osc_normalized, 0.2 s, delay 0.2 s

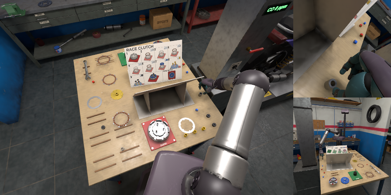R 703 1 63, 0 0 -100, 71 71 0, 19, tips 15 23 124, 15 71 125, 6 43 74, -10 40 66, -21 39 60. Base. Camera 9 177 913, 50 18 -85, 34 -94 0

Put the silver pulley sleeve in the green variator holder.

[-0.001, -0.003, -0.039, 0.000, 0.000, 0.000, 0.74, 0.000, 0.013, 0.000, 0.001, -0.016, 0.000, 0.000, 0.000, 0.000, 0.000, 0.000, 0.000, 0.000, 0.000, 0.000, 0.000, 0.000, 0.000]
